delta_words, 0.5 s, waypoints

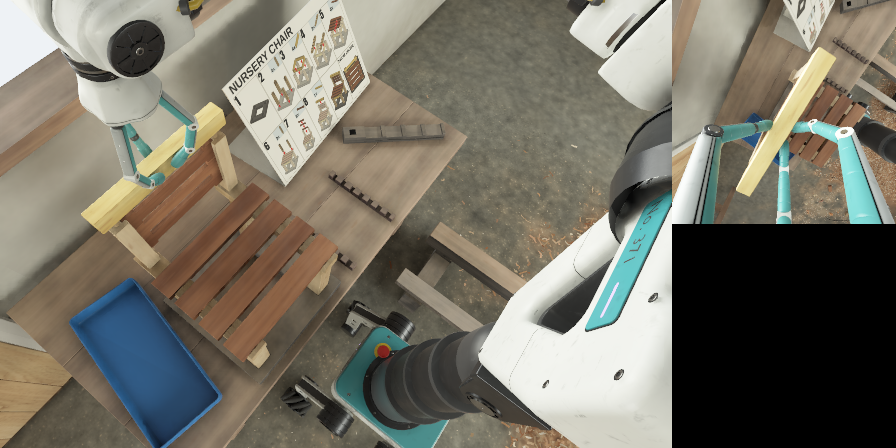R -205 557 325, 0 100 0, 79 0 -61, 26, tips 0 -25 199, 15 9 198, -14 9 198. Base. Camera 966, 7 92 40, 100 -8 0

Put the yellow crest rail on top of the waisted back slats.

R right 1 down 14 tipaway 0 close 15t500515496i499490498m501490498 B500500500
